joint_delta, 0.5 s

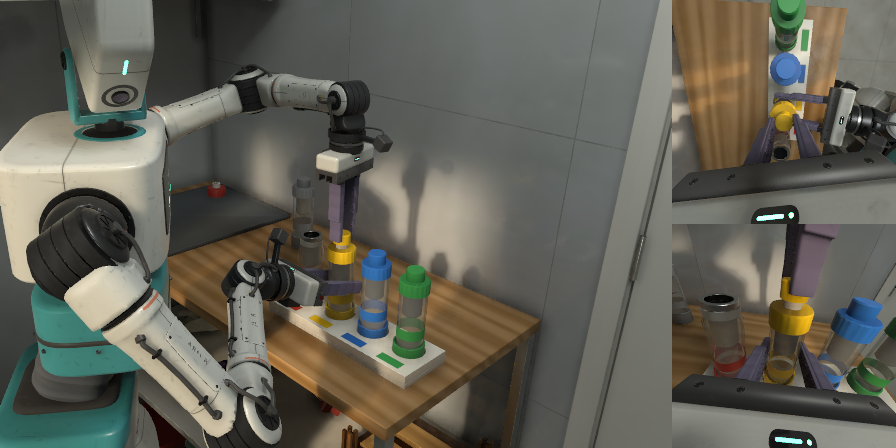R joints 36 12 -78 112 -22 -65 -117, 474 131 946, 82 48 -31, 51 -86 0, 50. L joints 105 31 -91 95 -76 96 18, 462 125 1058, 0 0 -100, -72 -69 0, 33. Torso joints 385. Camera 187 -981 1547, 21 90 -38, 98 -22 4

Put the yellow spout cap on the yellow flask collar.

R500500500500499500500488 L504501491501503492659488
